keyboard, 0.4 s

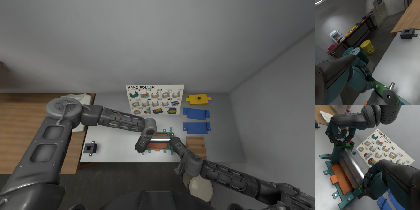R 104 755 7, -1 100 1, -47 -1 88, 14, tips 10 31 123, 26 59 125, 5 62 125, -10 43 56. L -104 756 8, 0 100 -1, 48 1 88, 14, tips 21 -32 124, 25 -63 125, 4 -59 124, -10 -43 56. Base. Head 0 69. Camera 1722, 0 93 36, 100 0 0

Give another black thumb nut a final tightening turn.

R> a1 w1 e24 x14 thumb 2 0 0 index 0 -1 -2 L> e24 x13 thumb -2 0 0
